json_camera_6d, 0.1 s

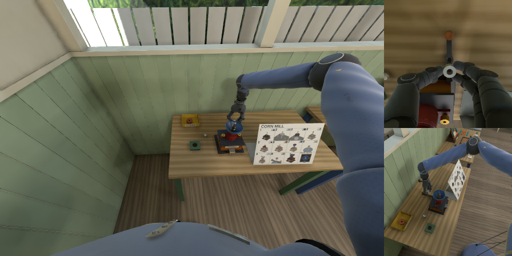R 354 -55 1071, 0 73 69, 100 1 -1, 19, tips 0 -21 176, 15 21 178, -15 20 177. Base. Camera 1614, 0 -67 -74
{"arm": {"position": [0.354, -0.055, 1.071], "rotation": [0.020, -0.685, 0.728, 1.000, 0.014, -0.014], "gripper": 0.019, "thumb": [0.000, -0.021, 0.176], "index": [0.015, 0.021, 0.178], "middle": [-0.015, 0.020, 0.177]}, "base": [0.000, 0.000, 0.000]}

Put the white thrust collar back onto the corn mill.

{"arm": {"position": [0.350, -0.090, 1.020], "rotation": [0.269, -0.664, 0.698, 0.963, 0.200, -0.180], "gripper": 0.004, "thumb": [0.000, -0.011, 0.172], "index": [0.015, 0.012, 0.175], "middle": [-0.015, 0.012, 0.175]}, "base": [0.000, 0.000, 0.000]}
